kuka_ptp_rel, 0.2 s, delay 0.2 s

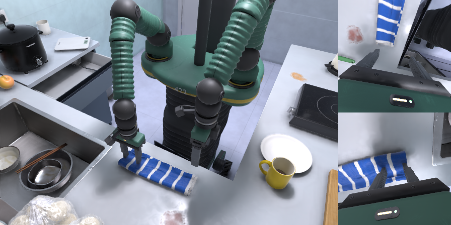R joints -6 48 16 96 -20 39 30, 504 -54 875, -1 -1 -100, 4 -100 1, 49. L joints 16 19 17 116 -8 45 -81, 440 200 1002, 0 0 -100, -100 -6 0, 90. Torso joints 676. Base. Camera 943 363 1669, -63 -36 -68, -50 87 0

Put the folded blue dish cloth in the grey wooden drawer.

R: PTP_REL {A1 -0.10, A2 0.23, A3 -0.10, A4 0.02, A5 -0.05, A6 -0.42, A7 0.10}
L: PTP_REL {A1 -0.02, A2 0.15, A3 -0.02, A4 -0.17, A5 -0.04, A6 0.06, A7 0.01}
